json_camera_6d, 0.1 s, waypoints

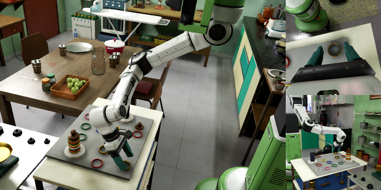R -69 273 1025, 41 85 34, -30 47 -83, 68. Base. Camera 817, 8 -85 -52
{"arm": {"position": [-0.069, 0.273, 1.025], "rotation": [0.863, -0.234, -0.448, -0.301, 0.474, -0.828], "gripper": 0.068}, "base": [0.000, 0.000, 0.000]}

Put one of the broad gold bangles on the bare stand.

{"arm": {"position": [-0.070, 0.280, 1.029], "rotation": [0.866, -0.226, -0.446, -0.301, 0.476, -0.826], "gripper": 0.068}, "base": [0.000, 0.000, 0.000]}
